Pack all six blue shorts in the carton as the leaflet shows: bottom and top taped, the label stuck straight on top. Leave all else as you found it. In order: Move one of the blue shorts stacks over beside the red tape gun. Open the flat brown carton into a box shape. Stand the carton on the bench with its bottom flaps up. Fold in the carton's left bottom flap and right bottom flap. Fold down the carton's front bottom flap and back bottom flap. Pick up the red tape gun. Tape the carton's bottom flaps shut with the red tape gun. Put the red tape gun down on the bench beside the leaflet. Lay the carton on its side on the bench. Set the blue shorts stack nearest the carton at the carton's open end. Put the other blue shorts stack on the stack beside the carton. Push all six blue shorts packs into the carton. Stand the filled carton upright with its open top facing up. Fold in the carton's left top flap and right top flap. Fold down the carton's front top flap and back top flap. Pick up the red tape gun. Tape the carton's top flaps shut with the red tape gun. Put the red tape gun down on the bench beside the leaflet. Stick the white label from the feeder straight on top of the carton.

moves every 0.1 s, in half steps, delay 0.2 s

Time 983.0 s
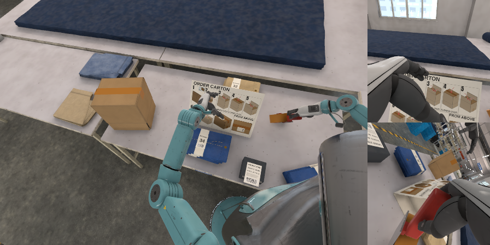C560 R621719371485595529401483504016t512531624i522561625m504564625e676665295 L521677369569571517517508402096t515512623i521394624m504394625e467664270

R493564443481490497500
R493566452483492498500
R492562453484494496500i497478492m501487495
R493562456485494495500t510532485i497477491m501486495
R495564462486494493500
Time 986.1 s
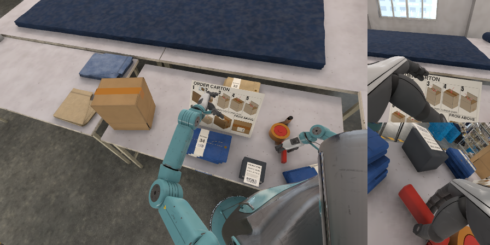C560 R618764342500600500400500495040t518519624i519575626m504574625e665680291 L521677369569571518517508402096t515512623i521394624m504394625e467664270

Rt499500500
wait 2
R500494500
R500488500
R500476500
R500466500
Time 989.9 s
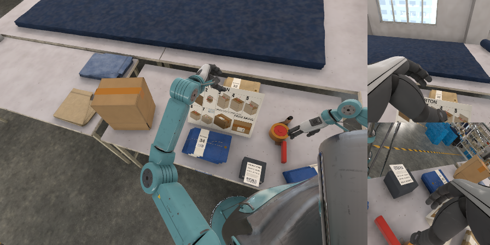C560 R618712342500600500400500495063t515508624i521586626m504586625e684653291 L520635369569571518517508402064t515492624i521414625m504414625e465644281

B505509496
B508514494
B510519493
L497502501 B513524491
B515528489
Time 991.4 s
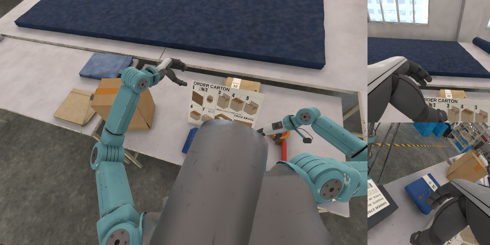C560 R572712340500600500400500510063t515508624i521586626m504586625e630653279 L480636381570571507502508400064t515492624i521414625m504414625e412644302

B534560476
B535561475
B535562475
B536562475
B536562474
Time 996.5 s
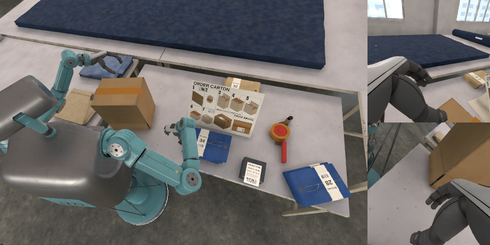C560 R458747365500600500411500546063t515508624i521586626m504586625e483693286 L388671438568571480465508407064t515492624i521414625m504414625e299685393

Re496512500 L500502500e505510503
hold
hold
L500504500
hold
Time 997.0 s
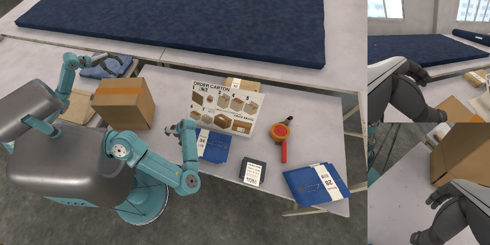C560 R458749365500600500411500546063t515508624i521586626m504586625e482699286 L388673437568571481465508407064t515492624i521414625m504414625e300691395

L489502499
R499500502501500503500 L473500500501502498500e470500498
R495492511503504508500 L444504496503508495500e438508489
R486482524503510517500 L410514488505514487500e413528474
R475472541503516529500 L389524480509520478500
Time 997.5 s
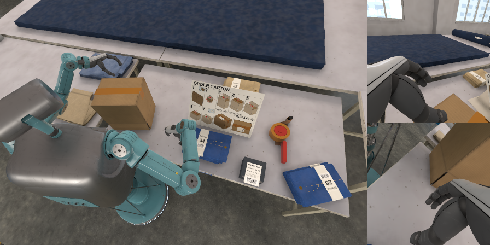C560 R458749365498600501411498547063t515508624i521586626m504586625e482699286 L384673437568570480463509407064t515492624i521414625m504414625e298691394

R467464553507522539500 L384532472513524471500
R462458561510526546500 L390538469520522465500
R458456566510526550500 L398544471523514463500
R456456570510528552500 L404552476526504462500
R456456570509528554500 L412558480527492464500
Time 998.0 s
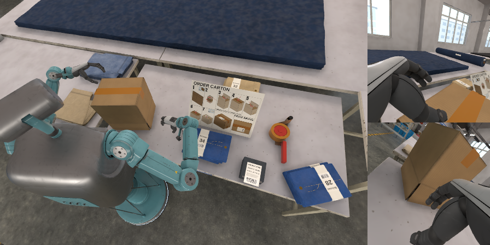C560 R447739381463592511430465562063t515508624i521586626m504586625e478708293 L353681430581553476454534418064t515492624i521414625m504414625e271709374

R454456569510528552500 L416566480528480472500
R454456569511530553500 L422572481527472478500e518570377
R455456567511530553500 L433580477526464484500
R455458567510528550500 L450588470526456493500
R456462561510526547500 L476590463521454502500
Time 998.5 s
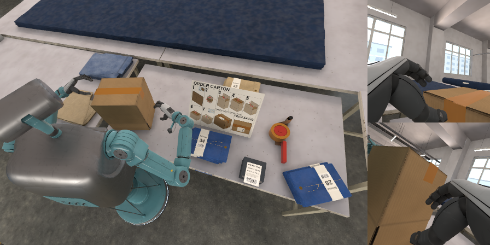C560 R435727398432567530468436570063t515508624i521586626m504586625e469719298 L334696426593536500477561424064t515492624i521414625m504414625e270725349

R459466553508524542500 L506584461516456508500
R471476539507518530500 L528564467512466508500e560514407
R485488521503510515500 L539536480506482505500e526502448
R495496509501504507500 L532516489501494503500e501498480
L515506497e494498495
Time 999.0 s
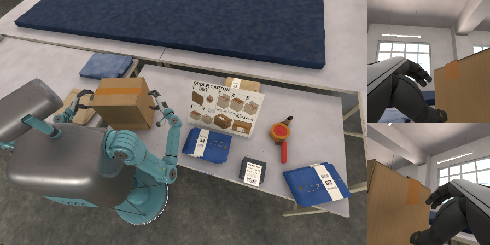C560 R425717412421537549508427568063t515508624i521586626m504586625e452731305 L333715419585535539501573432064t515492624i521414625m504414625e285734317

hold
L502500501500500500500
hold
hold
hold
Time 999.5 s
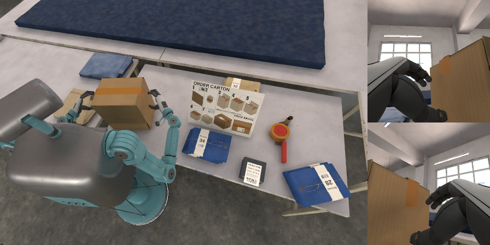C560 R424716413421536550510427568063t515508624i521586626m504586625e450731305 L336717418584536540502573432064t515492624i521414625m504414625e285734315

R493500501 L504500500
R486500502 L512500499
R479500501 L521500497
R474500503 L529500497
R474496503498500499500 L528496498497500501500
R479492503496498500500 L522492500496500500500
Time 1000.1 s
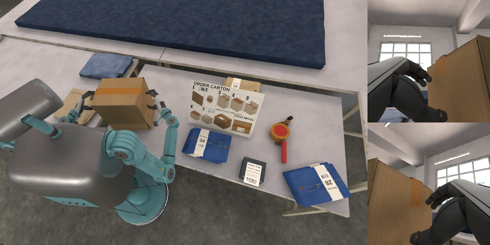C560 R421717413421536550510427568063t515508624i521586626m504586625e449732305 L339717418584536540502573432064t515492624i521414625m504414625e286734315

R487484504488500501500 L516482504490500502500
R487474507481498502500 L514474507481500502500
R488470510475498501500i502500500e579464517 L512470511475502501500t505499501e502504535
R487472512470498503500t504499500 L512472515469504500500t506499501e505504547
R487476516465498502500t505499500 L511476522464504500500t507499501i502500500e514504561
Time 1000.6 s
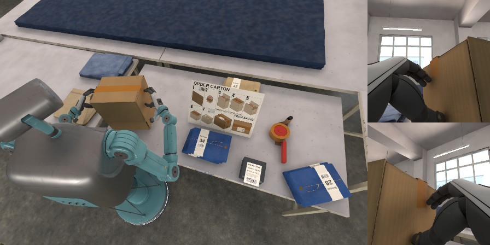C560 R418712415421540546510434575063t512508624i519587625m504586625e455729306 L343712419583541537501566425065t511493624i520414625m504414625e286735318

R487480520462498503500t506499500i503499500 L511480526462502501500t508499500i503500500e518502570
R489490526458500503500 L513488531456502502500t509498500e499494582
R490496529453502503500t507498500i504498500 L515494537454504502500t510498500e487484592
R491506531451502504500t507498501i504498501 L515504541452504502500t511498501i503500501e492478595
R492514534451502504500t508498501i504498501 L516512544452504502500t512498501e505476592
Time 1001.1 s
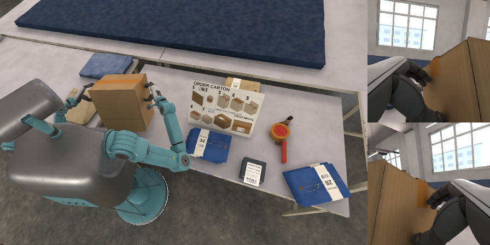C560 R419708421420553529513468594063t512508624i519587625m504586625e471720320 L343708426583553517499533405065t511493624i520414625m504414625e285733339

R491526536451502504500t508498501i504498501 L518524545449506503500t512498501
R491534536450502506500 L518534548449506503500t512498501
R489542535452504507500t508498500 L519542546449504503500t513498500i502500500
R488552532452504507500 L519550543451504504500
R489562530451502509500 L519560539451504504500t514498500
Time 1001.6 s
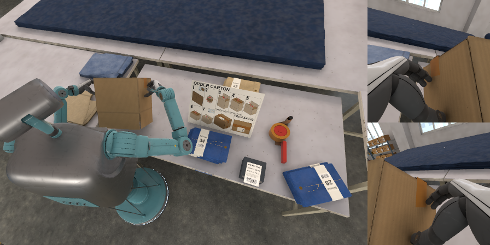C560 R420714429419558510517508598063t514508624i521587625m504586625e473716335 L344714437581558491495492400064t512493624i522414626m504414625e285727358

R488568528451502509500 L519568534451502504500
R488574523453502508500i503498500 L519574530453502505500
R487578520456502507500 L518576522454500506500t513497501
R487576513461500507500 L517574515460500504500t513497501i500501500
R487568509468500506500 L515570510467500503500t514497500e515470532
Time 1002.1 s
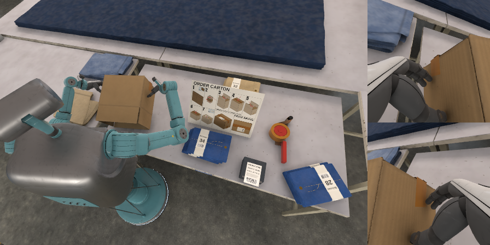C560 R421733436415551486518553583064t515507624i522586625m504586625e467713352 L344733447577551462493447415065t514493624i523413626m504414625e291716376

R494552504478500504500i501498500 L509554505478498504500i499501500
R500534500487500503500i501498501 L499536502487498504500
R511516496495500502500i500497501 L487516503
R521502495 L478502504497498501500t507499500
R527498496t499499500i499500499 L473498504
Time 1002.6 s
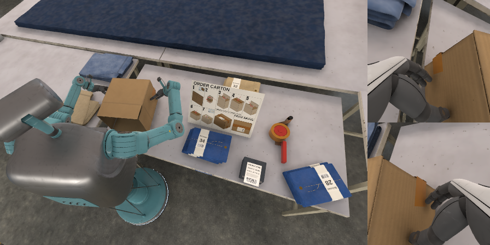C560 R422745437414545477516568572064t520507624i523585626m504586625e463712357 L343745448575545452494432427062t525490624i522414626m504414625e292710381

R522498496t495501500i498502499 L479498503t491502500
R513498497t494501500 L488498501t489502500
L496498500t490502500
Lt495501500
hold
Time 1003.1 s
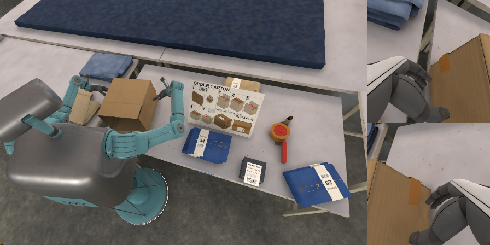C560 R426744436414545477516568572064t516507624i521586625m504586625e465711356 L339744449576545452495432427063t517492624i522414626m504414625e290710382

R500498500 L500498500
R500486500 L500486500
R500468500 L500468500
R500438500 L500440500
R500412500 L500412500
R500394500 L499392502
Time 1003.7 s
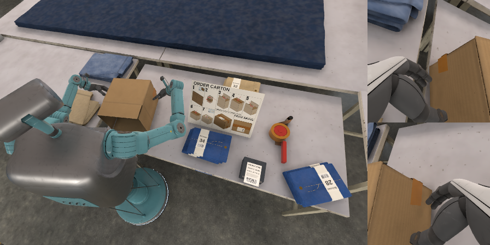C560 R426739436414545477516568571064t515507624i521586625m504586625e466710357 L339739449576545452495432427064t515493624i522414626m504414625e289709382

R500388500 L500386500
R500390500 L500390500
R500400500 L500402500
R500426500 L500428500
R499454502 L500454500e489476512
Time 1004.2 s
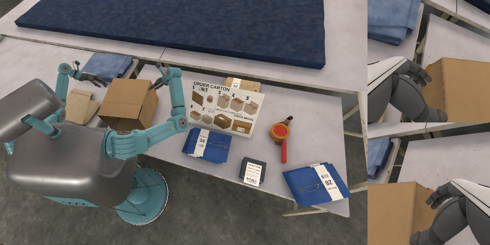C560 R426714436414545477517568572064t515507624i521586625m504586625e469702361 L339714449576545453495432427064t515493624i522414626m504414625e288702387

R499480502 L502478501e488484505
hold
L500500500
hold
B500499500
